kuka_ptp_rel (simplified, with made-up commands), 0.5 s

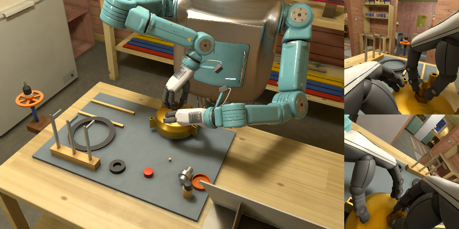R joints 116 16 -110 129 76 -100 151, 389 -100 108, 0 0 -100, 77 -64 0, 12, tips 16 33 124, 21 58 125, 4 61 126. L joints 50 9 -41 85 86 -75 2, 420 -82 87, -61 -43 -66, -50 86 -10, 67, tips 16 -6 124, 21 -87 125, 5 -88 126. Torso joints 287. Base. Camera 1243 113 792, -75 -20 -64, -27 96 1

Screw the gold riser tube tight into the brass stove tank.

R: PTP_REL {A1 0.02, A2 -0.10, A3 -0.11, A4 0.04, A5 -0.10, A6 -0.08, A7 0.32}
R: GRIP(0.0)
R: SET_thumb({thumb_x 0.2, thumb_y -8.2, thumb_z 2.7})
R: SET_index({index_x 0.9, index_y 4.8, index_z 1.9})
R: SET_middle({middle_x -0.3, middle_y 4.3, middle_z 1.3})
L: PTP_REL {A1 -0.06, A2 0.07, A3 0.04, A4 0.03, A5 0.06, A6 -0.01, A7 -0.07}
L: SET_thumb({thumb_x -1.1, thumb_y -0.7, thumb_z -0.2})
